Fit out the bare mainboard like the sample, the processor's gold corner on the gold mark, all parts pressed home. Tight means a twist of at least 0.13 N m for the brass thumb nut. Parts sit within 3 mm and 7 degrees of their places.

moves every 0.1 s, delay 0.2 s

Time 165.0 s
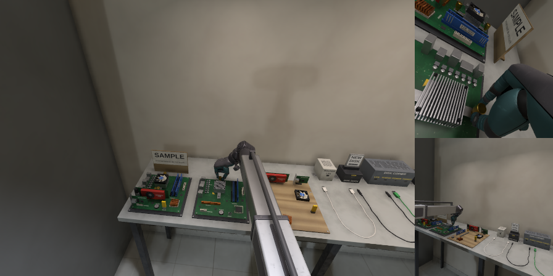C531 R517684454499600500408500539000t518535623i516562622m506535581r492530574l483531564e546633421

Rt498496500i501504500
Rt493498500i505502500
Rt488502500i510498500
Rt487505500i512495500
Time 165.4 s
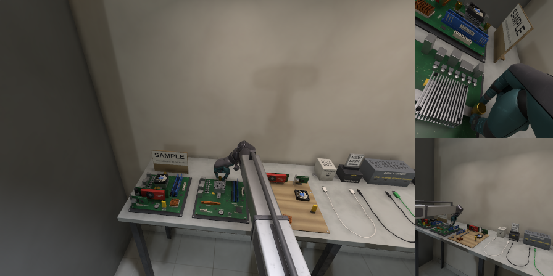C531 R517684454499600500408500539004t514531622i519566622m506535581r492530574l483531564e546633421

Rt492507500i508494500
Rt501510499i501491499
Rt509515497i494485496
Rt513519495i492482494
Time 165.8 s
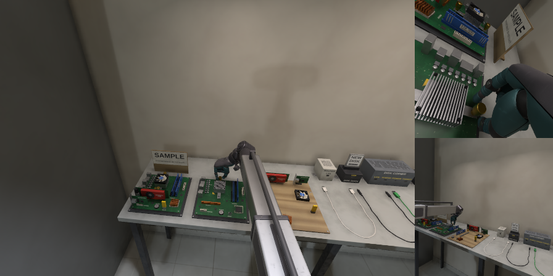C531 R516684454499600500408500539000t505537622i528558622m506535581r492530574l483531564e545633421

Rt514513496i494487495
Rt514513496
Rt514515494i495487495
Ri495485495
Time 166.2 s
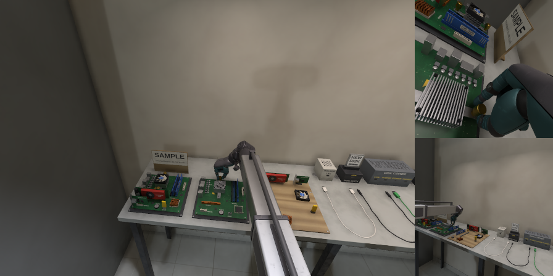C531 R517684454499600500408500539000t509537623i525558622m506536581r492530574l483531564e545633421

Rt512517492i495483494
Rt511518492
Rt511520491
hold
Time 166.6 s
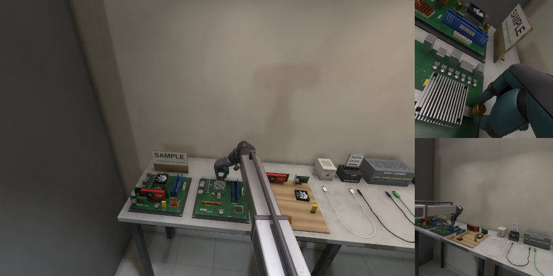C531 R516684454499600500408500539000t513535623i520561622m506535581r492530574l483531564e545633421

Rt508521490i500480493
Rt502499499i497501500
Rt502496499i498504500
Rt500496499i499504500
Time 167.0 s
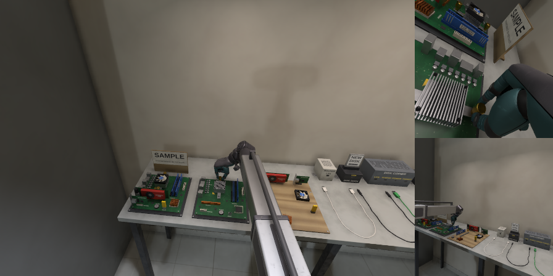C531 R516684454499600500408500539000t517535623i516562622m506535581r492530574l483531564e545633421

Rt496497500i503503500
Rt491500500i509500500
Rt487504500i512496499
Rt489506500i511494499
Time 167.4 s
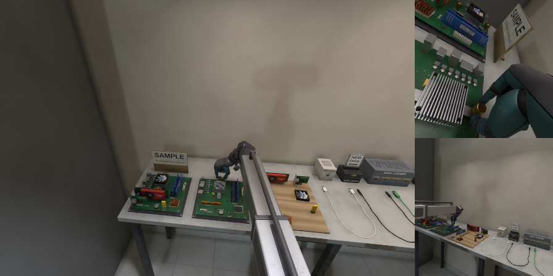C531 R516684454499600500408500539005t513531622i520566623m506535581r492530574l483531564e545633421

Rt497509500i504492499
Rt506513498i496487497
Rt513518495i492482494
Rt515514496i493486495
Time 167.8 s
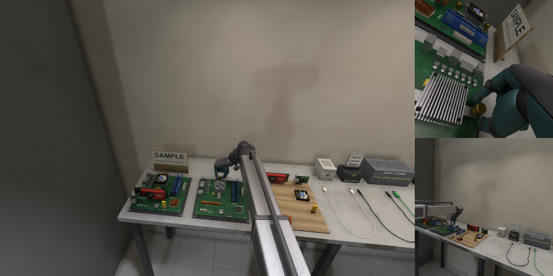C531 R516684454499600500408500539000t505537623i528557622m506536581r492530574l483531564e545633421

hold
Rt514514495
Rt513515494i495485495
Rt513517492i495484494
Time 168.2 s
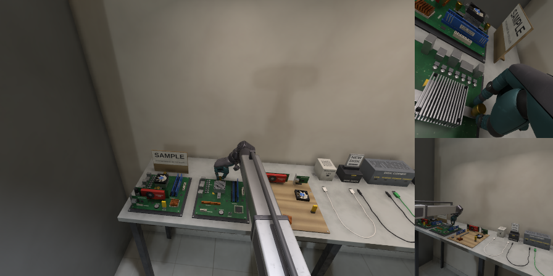C531 R516684454499600500408500539000t509537623i525558622m506535581r492530574l483531564e545633421

Rt512518492i495483494
Rt511519491i496482493
hold
Rt509521490
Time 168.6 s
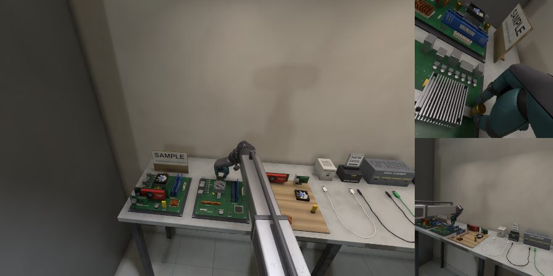C531 R516684454499600500408500539000t514535623i520561622m506535581r492530574l483531564e545633421

Rt503500499i496501500
R501500500t503497499i496503500
Rt503496500i497505500
Rt499497500i501503500
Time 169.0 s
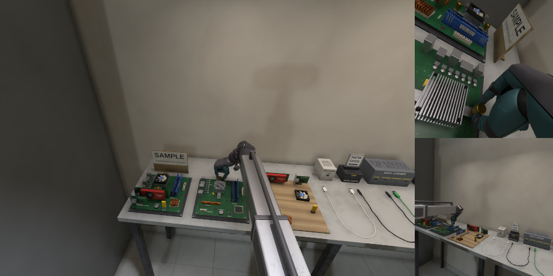C531 R517684454499600500408500539001t516533622i516564623m506535581r492530574l483531564e546633421

Rt493499500i506501500
Rt488503500i511497500
Rt487506500i511494500
Rt493507499i507493499
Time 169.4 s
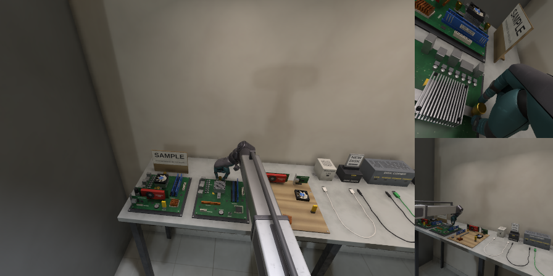C531 R516685454499600500408500539002t508533622i525565623m506535581r492530574l483531564e545633421

Rt502511499i499489498
Rt511516496i494484495
Rt513519495i492482494
Rt515513496i494487495
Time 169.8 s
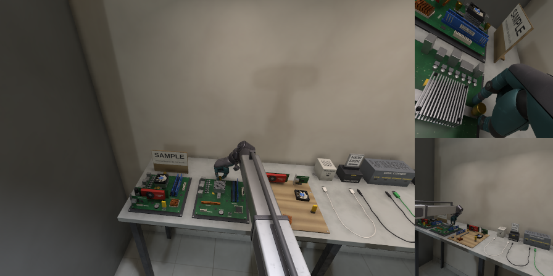C531 R516685454499600500408500539000t506538622i527557622m506536581r492530574l483531564e545633421

hold
Rt514515494i495487495
Rt513517493i494486495
Rt513518492i495484494
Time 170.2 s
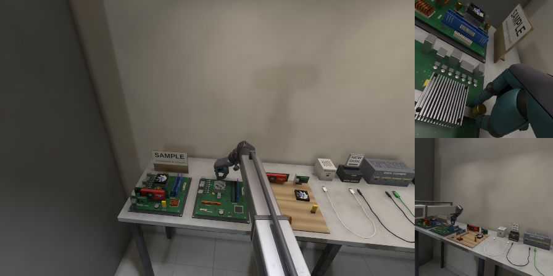C531 R516684454499600500408500539000t509536623i525557622m506535581r492530574l483531564e545633421

Rt511519491i496482494
Rt510521490
hold
hold
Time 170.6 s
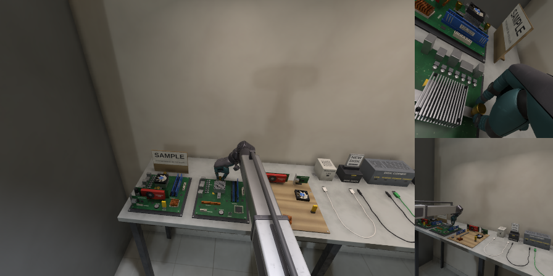C531 R516684454499600500408500539000t515534623i519560622m506535581r492530574l483531564e545633421

Rt501500499i498503500
Rt501497499i498506500
Rt500497499
Rt495498500i504503500
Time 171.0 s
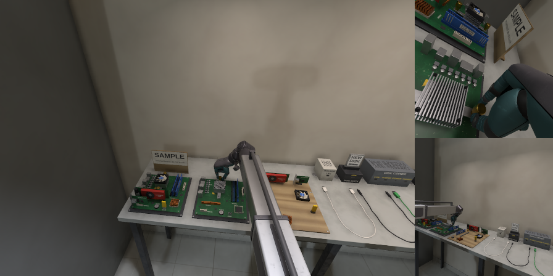C531 R517685454499600500408500539001t517533622i516564622m506535581r492530574l483531564e546633421

Rt490501500i510499500
Rt487505500i512496499
Rt490507500i509494500
Rt498509499i502492499
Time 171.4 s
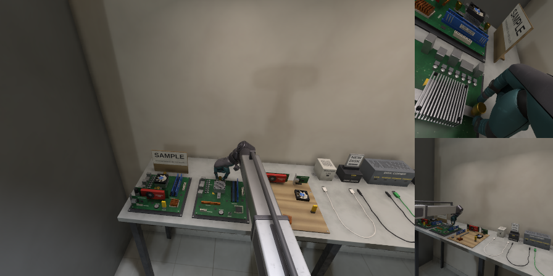C531 R516685454499600500408500539000t506534622i527563622m506535581r492530574l483531564e545633421

Rt508514497i495486496
Rt513518495i492482494
Rt515513497i494487496
Rt514513496
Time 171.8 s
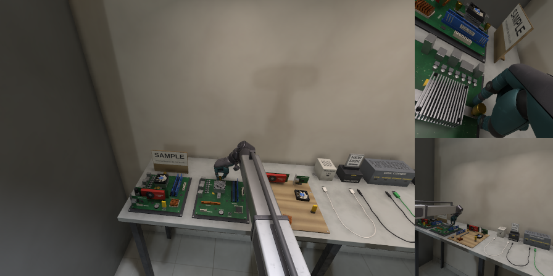C531 R516685454499600500408500539000t506538622i526557622m506536581r492530574l483531564e545633421

Rt514515495
Rt513516493i496485495
Rt513518492i495484494
Ri495483494
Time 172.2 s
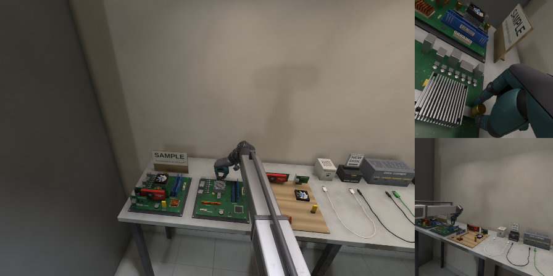C531 R516684454499600500408500539000t510536623i525558622m506535581r492530574l483531564e545633421

Rt511520491
hold
Rt508521490
Rt503500499i497502500
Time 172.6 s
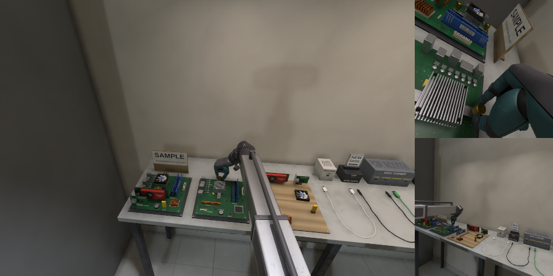C531 R516684454499600500408500539000t514535623i519561622m506535581r492530574l483531564e545633421

Rt503497499i497505500
Rt502496499i497505500
Rt498497500i501503500
Rt492500500i507500500
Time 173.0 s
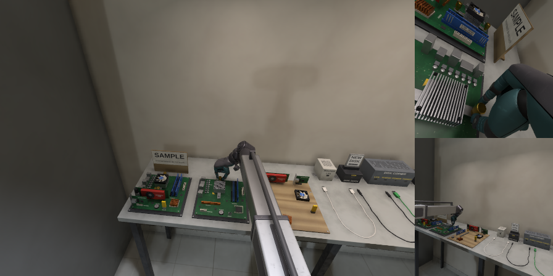C531 R517685454499600500408500539004t517531622i516565622m506535581r492530574l483531564e546633421

Rt488504500i512497500
Rt488506500i511494500
Rt495508499i506493499
Rt504512498i497488497
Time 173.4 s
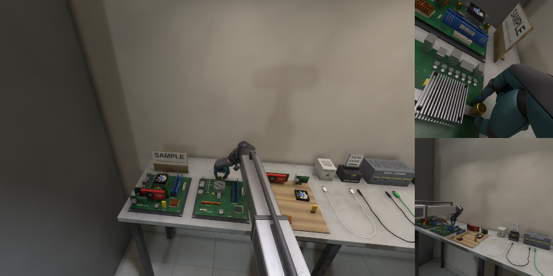C531 R516685454499600500408500539000t505534622i527563623m506535581r492530574l483531564e545633421

Rt512517496i493483495
Rt513518495i492483494
Rt514513497i494487496
Rt514513495
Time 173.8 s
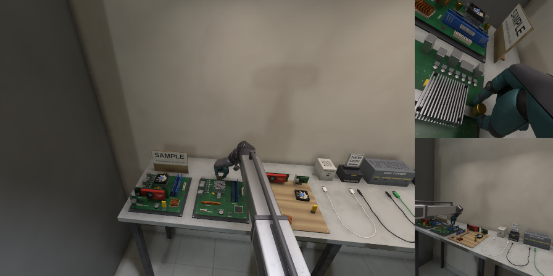C531 R516684454499600500408500539000t507538622i526557622m506536581r492530574l483531564e545633421

Rt514515494i496486495
Rt514517493i495485495
Rt514518492i496484494
Rt512519491i497482494
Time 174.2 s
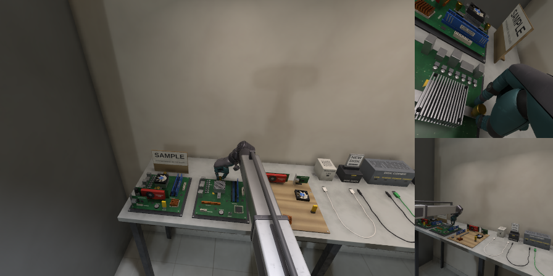C531 R516684454499600500408500539000t510536623i522559622m506535581r492530574l483531564e545633421

Rt511521491
hold
Rt509521491
Rt503499499i498503500
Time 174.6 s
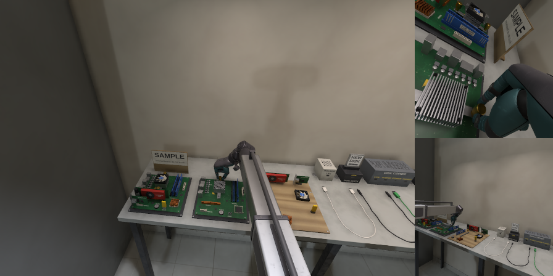C531 R516684454499600500408500539000t514535623i518561622m506535581r492530574l483531564e545633421

Rt503496499i498506500
Rt501496499i499505500
Rt495498500i504502500
Rt489502500i510498499
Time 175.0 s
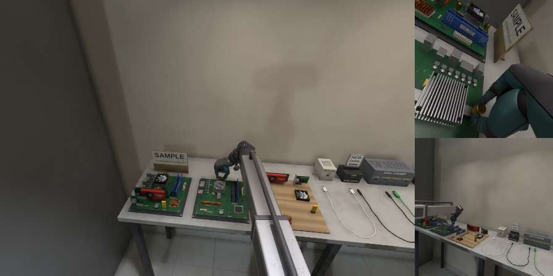C531 R517684454499600500408500539004t516531622i516566623m506535581r492530574l483531564e546633421

Rt487506500i512495500
Rt492507500i508494500
Rt501510499i501491499
Rt509515497i494485496
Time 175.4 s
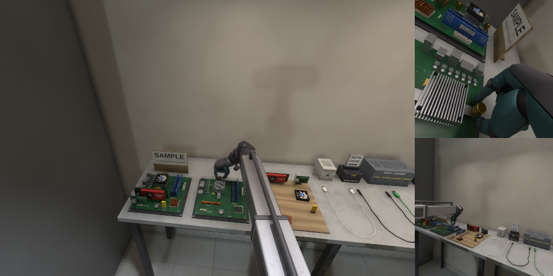C531 R516685454499600500408500539000t504535622i528562623m506535581r492530574l483531564e545633421

Rt513519495i492482494
Rt514513497i494487496
Rt514514496
R502500501t515515495
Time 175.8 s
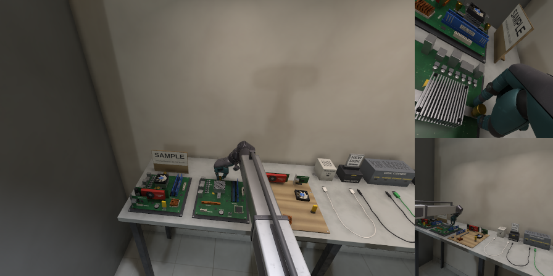C531 R516684454499600500408500539000t507537623i525557622m506536581r492530574l483531564e545633421

Rt515516493i496486495
Rt515517492i495485494
Rt515518492
R502500501500500500500t515519492i496483494
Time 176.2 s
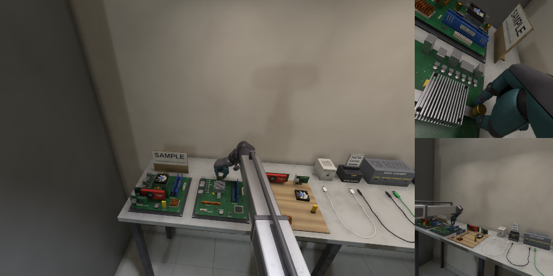C531 R516685454499600500408500539000t508537622i522559622m506535581r492530574l483531564e545633421

Rt514520491
hold
Rt509517493i498485495
Rt509506497i497496498
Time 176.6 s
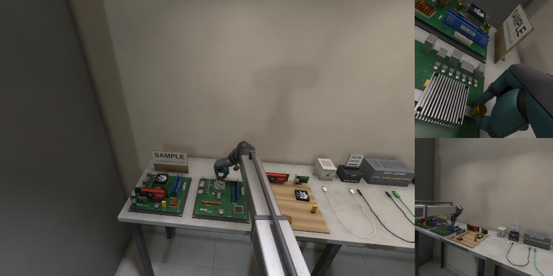C531 R516685454499600500408500538000t509536622i520559622m506535581r492530574l483531564e545633422

Rt509496500i496506500
Rt509495500i498506500
Rt505496500
Rt500498500i500502500
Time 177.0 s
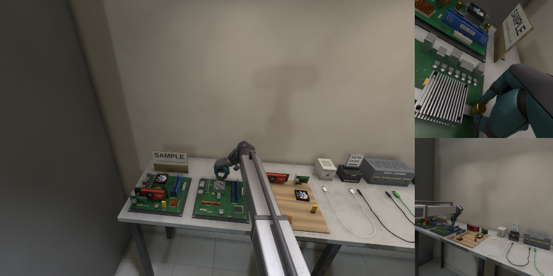C531 R517685454499600500408500538002t516532622i516565622m506535581r492530574l483531564e546633422

hold
Rt499500500
Rm500500502
Rt499499500i500496500m500501503r499501503l499501505
Rm500501503r499501504l499501506
Rt499499500i500498500m500501503r499501503l499501505
Rt499501500i499506501m500501503
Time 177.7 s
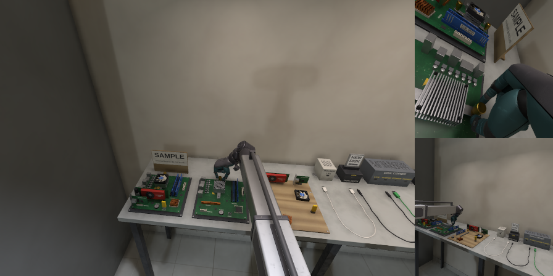C531 R516685454500600500408500539005t516530622i516564622m506535584r492531577l482532568e545633422

R500499500t499504500
R499498499500500499500t499505500
R499498499t500505500i500502500
Rt500502499i500495499
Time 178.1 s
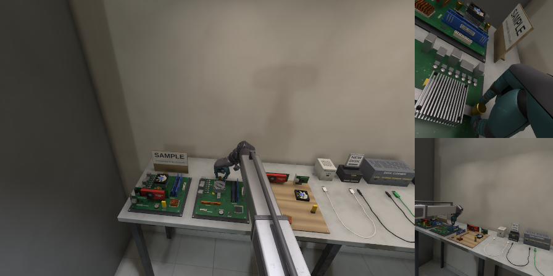C531 R516684454500600500408500539005t515532622i515570623m506536587r491531578l482532570e545633421

Rt502512495i502484497m500499498r500500497l501500499
Rt503525489i504472492m500498496r500499496l501499496
Rt506535480i507465485m500498496r500499496
Rm501498496r500499496l502499496
